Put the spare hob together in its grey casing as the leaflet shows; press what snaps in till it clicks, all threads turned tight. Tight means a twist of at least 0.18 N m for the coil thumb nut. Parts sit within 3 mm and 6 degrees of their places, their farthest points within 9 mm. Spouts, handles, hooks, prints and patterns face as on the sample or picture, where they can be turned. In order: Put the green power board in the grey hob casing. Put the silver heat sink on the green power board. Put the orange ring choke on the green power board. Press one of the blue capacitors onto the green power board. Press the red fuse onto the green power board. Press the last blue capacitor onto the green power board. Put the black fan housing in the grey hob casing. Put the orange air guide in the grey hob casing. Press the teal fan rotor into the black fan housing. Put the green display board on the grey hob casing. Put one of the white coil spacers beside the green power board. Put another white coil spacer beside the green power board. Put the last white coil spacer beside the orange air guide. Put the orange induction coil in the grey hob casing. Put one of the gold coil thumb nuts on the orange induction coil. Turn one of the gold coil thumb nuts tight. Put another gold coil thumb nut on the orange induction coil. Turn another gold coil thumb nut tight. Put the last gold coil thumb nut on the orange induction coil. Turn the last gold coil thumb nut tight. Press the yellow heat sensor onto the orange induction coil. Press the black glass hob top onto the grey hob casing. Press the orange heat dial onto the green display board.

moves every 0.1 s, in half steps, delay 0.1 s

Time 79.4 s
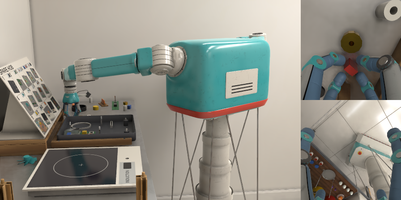C513 R578590724499600500524500403126t500427623i572500623m500572623r428500623e651529723 L399616649500600500592500461026t500520623i520500623m500480623r480500624e434548588

L499498498t500495500r506500499
Lt500495500i495500500m500506500r506500500
Lt500495500i495500500m500506500r505500500
Lt500495500i495500500m500506500r505500500
Lt500495500i499500500m500506500
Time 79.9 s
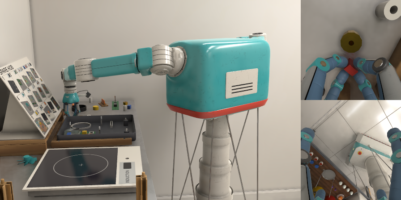C513 R578590724499600500524500403126t500427623i572500623m500572623r428500623e651529723 L399616649500600500592500461013t500514623i515500623m500487624r486500624e434548588

Lm500506500r501500500
Lt500497498i494500497m500505497r506500497
Lt500491495i485500493m500513492r514500493
Lt500485491i478500488m500521486r522500487
Lt500484490i476500486m500523484r524500485
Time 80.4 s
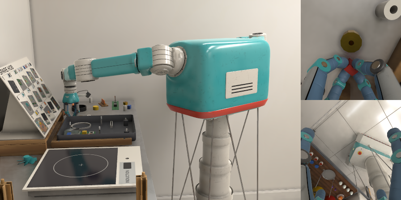C513 R578590724499600500524500403126t500427623i572500623m500572623r428500623e651529723 L399616649500600500592500461007t500511623i514500623m500490623r487500624e434548588

Li477500486m500522485
hold
hold
L502480499
L503460497
L508442485
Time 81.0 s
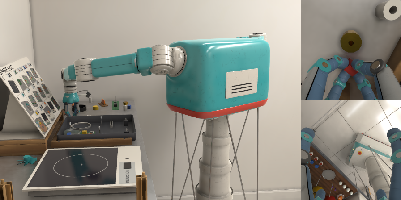C513 R578590724499600500524500403126t500427623i572500623m500572623r428500623e651529723 L399615649500600500592500461006t500510623i513500623m500491623r488500623e434548587

L513436473500494500500
L517448468500472500500
L518466469500448500500
L519480467500432500500
L521486465500428500500
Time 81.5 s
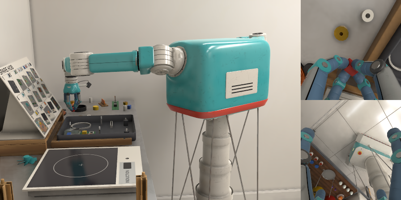C513 R578590724499600500524500403126t500427623i572500623m500572623r428500623e651529723 L403602643500600500598500479006t500510623i513500623m500491623r488500623e431540578

L521492460500428500500
L523492458499426498500
L523496460499426498500
L522496462500426500500
L522498462500426500500
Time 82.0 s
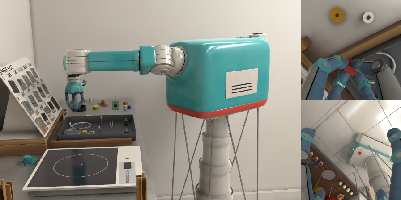C513 R578590724499600500524500403126t500427623i572500623m500572623r428500623e651529723 L408600633500600500589500545006t500510623i513500623m500491623r488500623e431537566

L522496462500428500500e504480463
L522498462498428501500e504480465
L522496462500426500500e507478467
L521498460499426498500e508480464
L522496462500426500500e509484462
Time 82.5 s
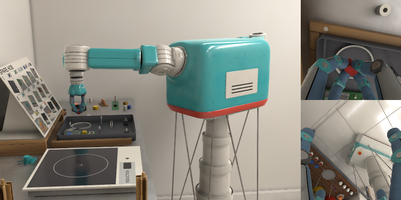C513 R578590724499600500524500403126t500427623i572500623m500572623r428500623e651529723 L414600623500600500541500591006t500510623i513500623m500491623r488500623e432532555

L522498462500426500500
L522498462500426500500
L520496463500426500500
L522496462499426498500
L522498462498426499500
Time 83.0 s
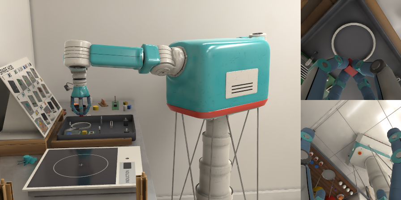C513 R578590724499600500524500403126t500427623i572500623m500572623r428500623e651529723 L420600613500600500474500597006t500510623i513500623m500491623r488500623e435527546

L522498462498428501500
L520498463500428500500
L522498462500428500500
L525498457500426500500
L527498452500426500500
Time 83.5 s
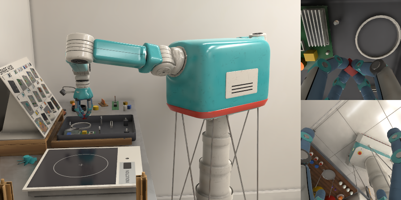C513 R578590724499600500524500403126t500427623i572500623m500572623r428500623e651529723 L426600603500600500419500559006t500510623i513500623m500491623r488500623e439522537

L526500455499426498500
L525502457498428499500
L523508460498440501500
L522514462500454500500
L517522472500474500500
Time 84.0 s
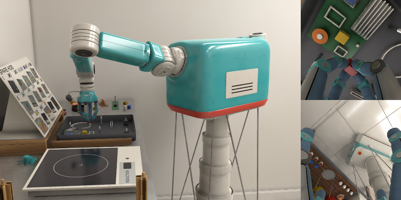C513 R578590724499600500524500403126t500427623i572500623m500572623r428500623e651529723 L432602592500600500400500499006t500510623i513500623m500491623r488500623e445514530

L509528483
L504520493i478501487r524501485
hold
hold
hold
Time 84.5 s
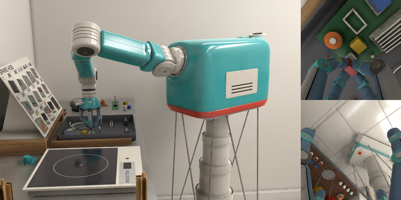C513 R578590724499600500524500403126t500427623i572500623m500572623r428500623e651529723 L434607588500600500401500488006t500510623i513500623m500491623r488500623e446514529

L501510502501502498500
L502520506501504498500
L501522504
L501520502
L500520500
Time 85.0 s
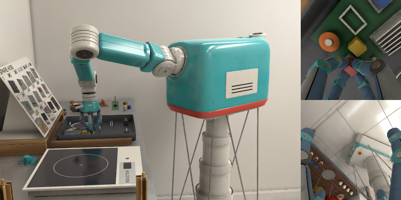C513 R578590724499600500524500403126t500427623i572500623m500572623r428500623e651529723 L435611589501600500401501489006t500510623i513500623m500491623r488500623e445516530

L500524500
L499522498i478501487r523501485
hold
hold
L499504498
L499492498
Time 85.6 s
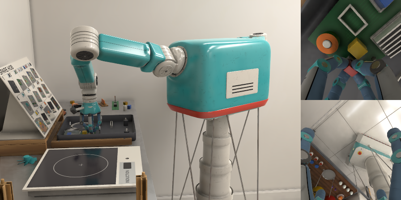C513 R578590723499600500524500403126t500427623i572500623m500572623r428500623e651529723 L435612589501600501401501489006t500510623i514500623m500491623r488500623e444518530

L499490498
L500492500502500499500
hold
hold
L502506499
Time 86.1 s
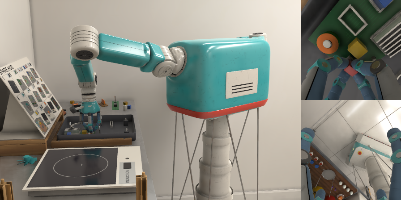C513 R578590723499600500524500403126t500427623i572500623m500572623r428500623e651529723 L434612589502600501401502489006t500510623i513500623m500491623r488500623e444517530

L502514499
hold
L501510498
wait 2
L501506498t500492496i488500494m500512494r512500494
L501504498t500499500i499500500m500501500r501500500
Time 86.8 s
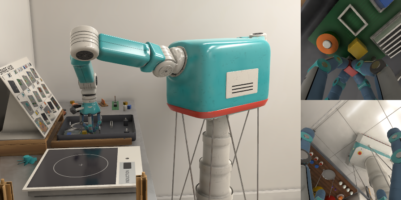C513 R578590723499600500524500403126t500427623i572500623m500572623r428500623e651529723 L434612589501600501401501489007t500511623i514500623m500491623r487500623e444517530

L500502500t500501500i501500500m500499500r499500500
L500500500t500503500i503500500m500498500r498500500
L502498499t500504499i503500499m500497499r497500499
L501496498t500505500i504500500m500493500r495500500
Li504500500m500493500r496500500
L499494498t500503500i501500500m500495500r498500500
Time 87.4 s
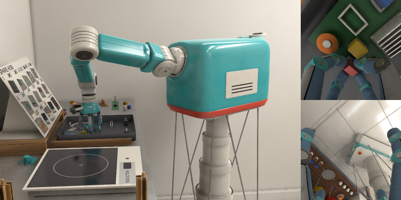C513 R578590724499600500524500403126t500427623i572500623m500572623r428500623e651529723 L434612589502600501401502489017t500516623i518500623m500485623r483500623e444517530

L500488500t500503500i499500500
L500478500
L502470499t500501500
L501470498t500499500
L500480500
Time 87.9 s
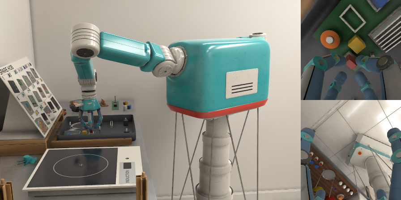C513 R578590724499600500524500403126t500427623i572500623m500572623r428500623e651529723 L435608589502600501401502489024t500519623i518500623m500482623r482500623e445515529

hold
hold
hold
hold
L499482498t500505500i505500500m500495500r495500500
L501466502t500507500i507500500m500493500r493500500
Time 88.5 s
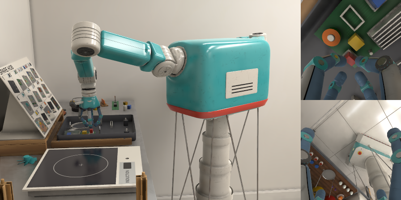C513 R578590723499600500524500403126t500427623i572500623m500572623r428500623e651529723 L435606589502600501401502489023t500518623i518500623m500482623r482500623e446514529

L506464521
L515472543498502501500
L520482565498504501500
L522490581499506502500e457546553
L526494592499506502500e453554571
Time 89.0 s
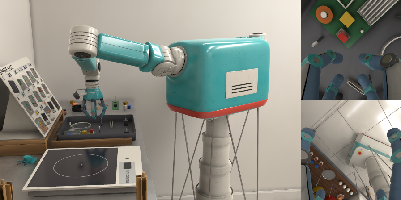C513 R578590723499600500524500403126t500427623i572500623m500572623r428500623e651529723 L438599599501600500400501491036t500525623i525500623m500475623r475500623e444516532

L528494598499508502500
L530498600499508502500
L530498600499508504500
L531498601499508504500
L531498601499508502500
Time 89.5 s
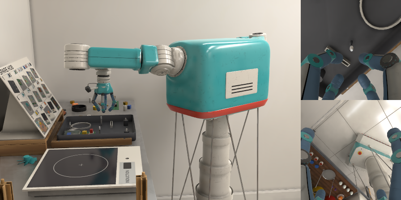C513 R578590724499600500524500403126t500427623i572500623m500572623r428500623e651529723 L445599626498600499400498498036t500525623i525500623m500475623r475500623e433531555

L530498600499510502500
L530498600499510502500
L530498600499508502500
L531498601499508502500
L531498601499508502500
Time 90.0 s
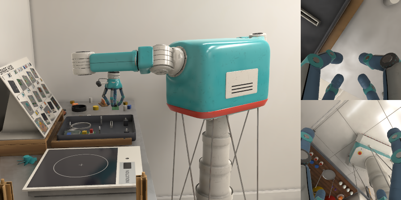C513 R578590724499600500524500403126t500427623i572500623m500572623r428500623e651529723 L453599654497600497400497506036t500525623i525500623m500475623r475500623e432540584

L530498600499510502500
L530496598501510504500
L530496600501508504500
L530498600499508502500
L530498600499508502500
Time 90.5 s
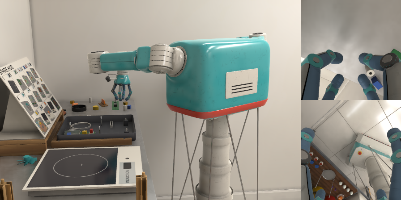C513 R578590724499600500524500403126t500427623i572500623m500572623r428500623e651529723 L461599681494600496401495515036t500525623i525500623m500475623r475500623e443543611

L527498596499508502500
L524498587499508502500
L520498567499506502500
L515496548
L505496524
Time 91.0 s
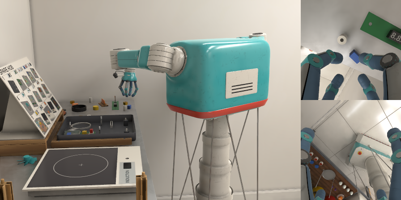C513 R578590724499600500524500403126t500427623i572500623m500572623r428500623e651529723 L467599704492599494403494522036t500525623i525500623m500475623r475500623e464542634

L502498506502500501500
hold
hold
L500512500
L502528499
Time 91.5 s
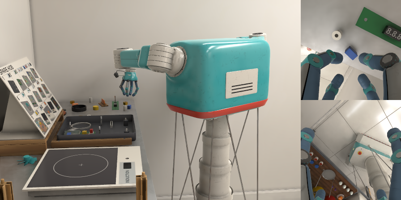C513 R578590724499600500524500403126t500427623i572500623m500572623r428500623e651529723 L467599706492600495403493522036t500525623i525500623m500475623r475500623e468542637

L502544499
L500550500
L502548499500502500500
L502538499
L501528498
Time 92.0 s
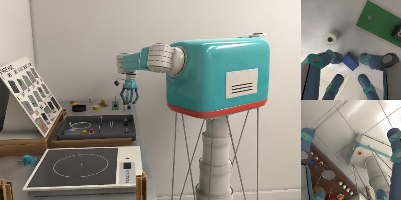C513 R578590724499600500524500403126t500427623i572500623m500572623r428500623e651529723 L467612706492599494403493523036t500525623i525500623m500475623r475500623e471548638

L502520499
hold
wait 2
L499498498
Lt500497500i497500500m500504500r504500500
L501498498t500496500i496500500m500505500r505500500
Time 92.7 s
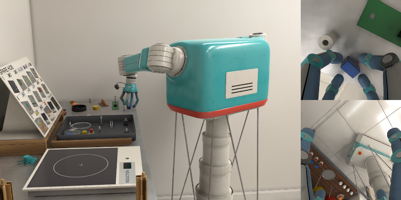C513 R578590724499600500524500403126t500427623i572500623m500572623r428500623e651529723 L467616706492599495403493523036t500525623i525500623m500475623r475500623e473550638

Lt500496500i496500500
Lt500496500i496500500m500505500r505500500
Lt500496500i496500500m500505500r505500500
Lt500496500i496500500m500505500r505500500
Lt500496500i495500500m500505500r505500500
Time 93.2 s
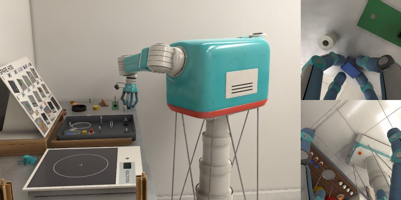C513 R578590724499600500524500403126t500427623i572500623m500572623r428500623e651529723 L467616706492599495403493523024t500519623i520500623m500481623r481500623e473550638

Lt500496501i501500500m500505500r500500499
Lt500496500m500505500r500500499
Lt500495500i500500499m500505500
Lt500498499i498500499m500501499r501500499
Lt500494497i490500496m500510495r510500496
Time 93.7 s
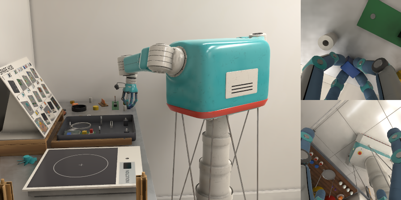C513 R578590724499600500524500403126t500427623i572500623m500572623r428500623e651529723 L467616706492599495403493523013t500514624i520500623m500487624r482500623e473550638

Lt500488493i482500491m500518489r519500491
Lt500485491i477500488m500523485r523500487
hold
hold
L500480500
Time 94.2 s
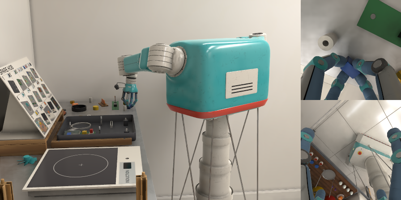C513 R578590724499600500524500403126t500427623i572500623m500572623r428500623e651529723 L467616706492599495403493523010t500512622i518500622m500488623r484500622e473550638

L501462496
L499444484
L494436466500498500500
L490444440500496500500
L487460416500496500500
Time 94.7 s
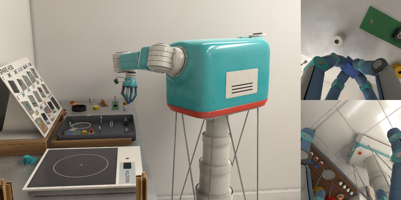C513 R578590724499600500524500403126t500427623i572500623m500572623r428500623e651529723 L467606703491599495403493522010t500512622i518500622m500488623r484500622e465545634

L486478398500494500500
L486490391499494498500
L486496391499494498500
L486496393499494498500
L486496393499492498500
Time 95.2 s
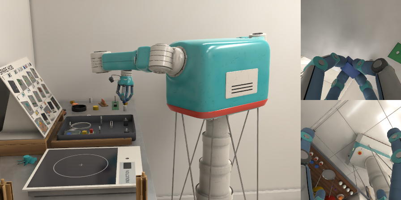C513 R578590724499600500524500403126t500427623i572500623m500572623r428500623e651529723 L463601677492600495402493517010t500512622i518500622m500488623r484500622e444543612

L485498394498492499500
L480498393498492501500
L477498396500492500500
L473496397499492498500
L469496399499492498500
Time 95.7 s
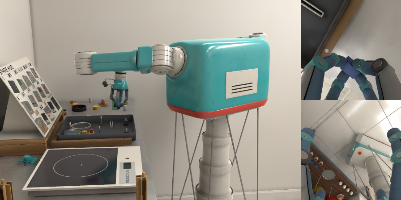C513 R578590724499600500524500403126t500427623i572500623m500572623r428500623e651529723 L458601649492600494401493509010t500512622i518500622m500488623r484500622e433541586

L465498398499492498500
L462498401499492498500
L458498404498490501500
L455498405498490501500
L450498404500492500500
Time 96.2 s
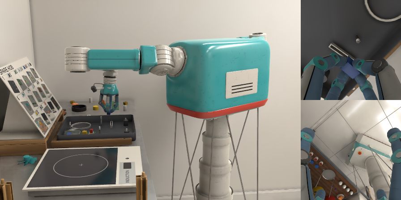C513 R578590723499600500524500403126t500427623i572500623m500572623r428500623e651529723 L448601622494600493400494501010t500512622i518500622m500488623r484500622e432533558

L448496405499494498500
L451496406499494498500
L449498407500492500500
L449500409500494500500
L452502412500496500500
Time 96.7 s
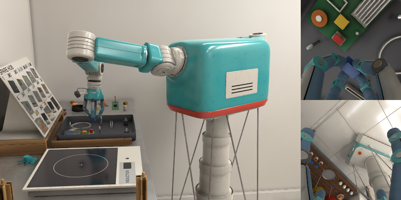C513 R578590724499600500524500403126t500427623i572500623m500572623r428500623e651529723 L434601596495600493400494494010t500512622i518500622m500488623r484500622e442519534

L455508422498496501500m499522486
L463516434498496501500m499522486
L477526457m499522486
L490530480m499522486
L498520494m499522486
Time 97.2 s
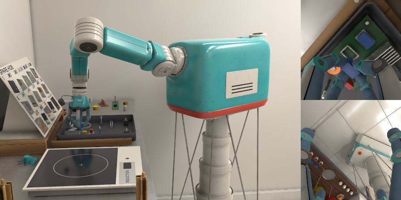C513 R578590723499600500524500403126t500427623i572500623m500572623r428500623e651529723 L424604577495600492401494491010t500512622i518500622m500488623r484500622e449510527

Lm498522486
Lm498522486r521499488
Lm498522486
L500498500502500499500m498522486r521499488
Lm498522486r521499488
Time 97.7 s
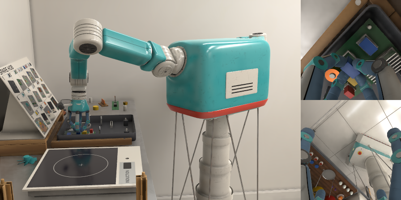C513 R578590723499600500524500403126t500427623i572500623m500572623r428500623e651529723 L424607577495600492401494491010t500512622i518500622m500488623r484500622e448512527

L501504498502498499500m498522486r521499488
L503514497502496501500m498522486r521499488
L501520498502496501500m498522486r521499488
L502518499m498522486r521499488
L502518499m498522486r521499488
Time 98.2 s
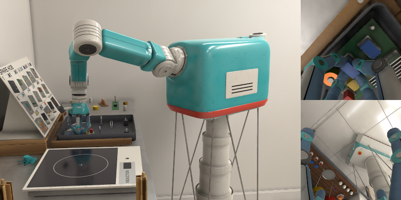C513 R578590723499600500524500403126t500427623i572500623m500572623r428500623e651529723 L424611577495600494401494489010t500512622i518500622m500488623r484500622e448512527

L502524499m498522486
L499526498i479499489m498522486r521499489
L499522498499500498500
hold
hold
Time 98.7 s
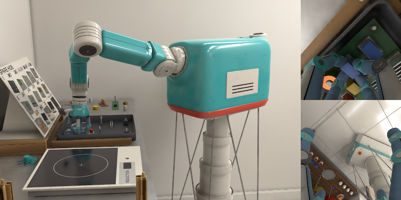C513 R578590723499600500524500403126t500427623i572500623m500572623r428500623e651529723 L424612577494600494401494489010t500512622i518500622m500489622r485500622e447514528

L501512498
L499504498
L499498498
L499492498
Li478500488r522500487
hold
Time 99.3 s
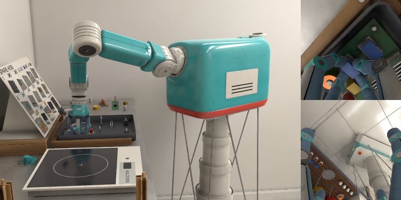C513 R578590723499600500524500403126t500427623i572500623m500572623r428500623e651529723 L424612576495600494401494489010t500512622i518500622m500488622r484500623e447513528

hold
L502506499
L502514499
L502512499
hold
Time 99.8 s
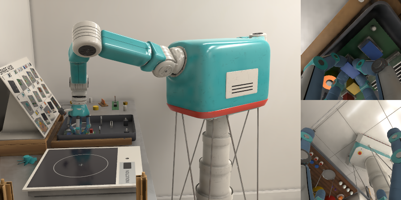C513 R578590724499600500524500403126t500427623i572500623m500572623r428500623e651529723 L424612577495600494401494489010t500512622i518500622m500489622r484500622e447514528

hold
L502508499t500493496i488500495m500511494r511500495
L502506499t500501500i499500500m500501500r501500500
L502504499t500501500i501500500m500499500r499500500
L502502499t500502500i502500500m500497500r497500500
L499500498t500503500i503500500m500497500r496500500
L499498498t500507500i505500500m500492500r493500500
Lt500507500i507500500r492500501
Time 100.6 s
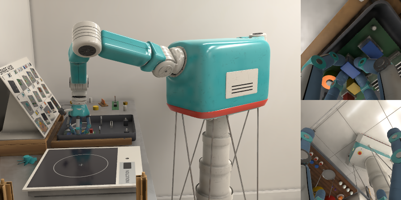C513 R578590723499600500524500403126t500427623i572500623m500572623r428500623e651529723 L424612577495600494401494489017t500516623i520500623m500485623r482500622e447514528

L499496498i508500500r492500501
L501488498i509500501m500496501r492500502
L501480498i509500502r492500502
L499472498i509500502r494500502
L500468500i501500501r502500500
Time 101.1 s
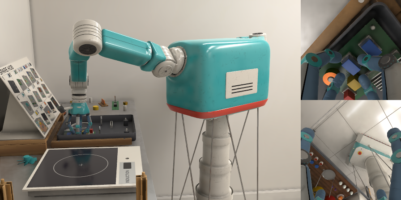C513 R578590724499600500524500403126t500427623i572500623m500572623r428500623e651529723 L424610577495600494401494489030t500522623i528500623m500478623r473500623e448512527

L500478500i494500500r505500500
Li493500500
Li494500500
Lr502500500
L502496499
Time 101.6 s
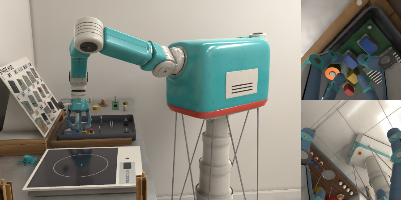C513 R578590724499600500524500403126t500427623i572500623m500572623r428500623e651529723 L424606577495600494401494489031t500522623i523500624m500478623r477500624e449510527

L502480499
L499462498
L499444498e520482483
L500436500500498500500
L500444500503490497500
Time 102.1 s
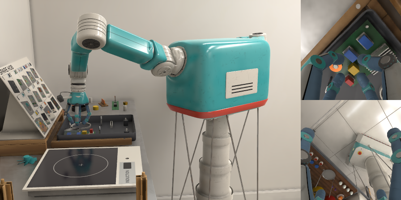C513 R578590724499600500524500403126t500427623i572500623m500572623r428500623e651529723 L424597577495600494401494489031t500522623i522500623m500478623r478500624e452507525

L499458498509482495500
L499474498511478495500
L499486498508480493500
L500494500
L500496500502496499500
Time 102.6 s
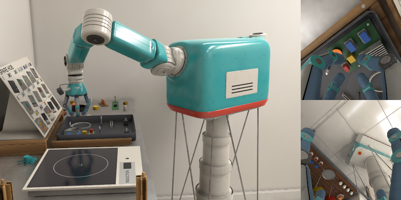C513 R578590723499600500524500403126t500427623i572500623m500572623r428500623e651529723 L424590576500600500404500473031t500522623i522500623m500478623r478500624e457503521

hold
hold
B501500499
B509500489
B523499472
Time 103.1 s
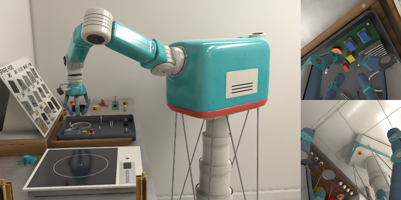C513 R578589724499600500524500403126t500427623i572500623m500572623r428500623e650529723 L424589577500600501404500472031t500522623i522500623m500478623r478500624e457503521

L496500508 B535499456
R501502508 L498500511 B539500451
B534500454
R502494495 B522498471
hold
